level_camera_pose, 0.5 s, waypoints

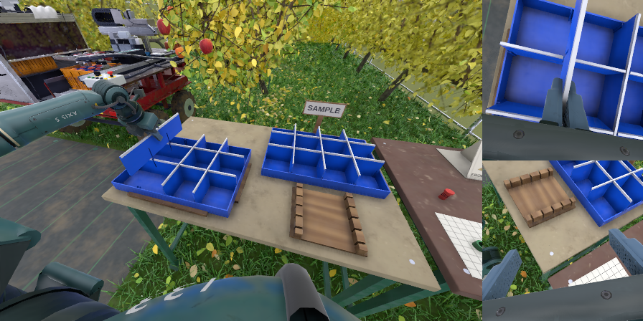R 485 237 101, -43 65 63, 59 -33 74, 110. L -309 340 526, 11 90 43, 96 0 -27, 4. Base. Camera 482, 0 65 76, 100 0 0
R621559275457565563559467574110 L423585381511590543596500473004 B500500500

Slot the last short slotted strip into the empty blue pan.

L423593381512589544596500473000
